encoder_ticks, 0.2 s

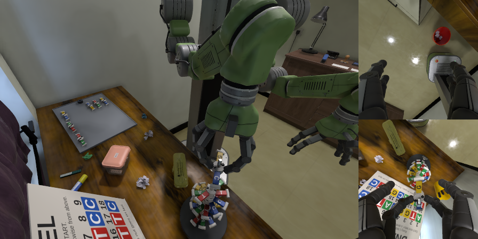R joints -28 35 48 39 107 158 48, 593 59 283, 12 -1 -99, 1 100 -1, 92, tips 18 -57 146, 18 51 149, -18 19 146, -18 -17 146. L joints 35 -36 83 71 105 165 160, 358 390 156, 0 0 -100, 0 -100 0, 126, tips 18 74 147, 18 -74 147, -18 -74 147, -18 74 147. Torso joints 693. Base. Camera 840 27 579, -76 -19 -63, -27 96 3
1727,2449,2598,2493,3268,3845,2596,92,18,-57,146,18,51,149,-18,19,146,-18,-17,146,2443,1644,2993,2853,3240,3926,3868,126,18,74,147,18,-74,147,-18,-74,147,-18,74,147,693,0,0,2048

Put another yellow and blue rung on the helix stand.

1711,2359,2517,2691,3326,3729,2693,92,18,-57,146,18,51,149,-18,3,140,-18,0,139,2443,1645,2992,2853,3240,3926,3869,126,18,74,147,18,-74,147,-18,-74,147,-18,74,147,693,0,0,2048
